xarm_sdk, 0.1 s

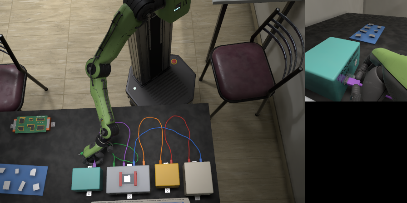R 356 -686 29, 45 -27 -85, -50 -87 1, 5, tips 17 33 107, 18 59 109, 6 46 62, -10 44 55. Base. Camera 742 -588 1471, -31 21 -93, 60 80 -2
arm.set_servo_cartesian([356.1, -685.8, 28.8, 179.2, -31.8, -29.5])
arm.set_gripper_position(40)
arm.move_thumb(16.6, 32.7, 106.8)
arm.move_index(18.0, 58.8, 109.0)
arm.move_middle(6.1, 45.6, 62.4)
arm.move_ring(-10.3, 43.5, 55.3)
base.move(0.0, 0.0, 0.0)

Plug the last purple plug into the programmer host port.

arm.set_servo_cartesian([360.2, -685.7, 31.2, 179.5, -32.3, -29.3])
arm.set_gripper_position(0)
arm.move_thumb(20.6, 53.5, 94.7)
arm.move_index(23.3, 37.5, 93.8)
arm.move_middle(6.1, 45.1, 61.9)
arm.move_ring(-10.3, 43.6, 55.3)
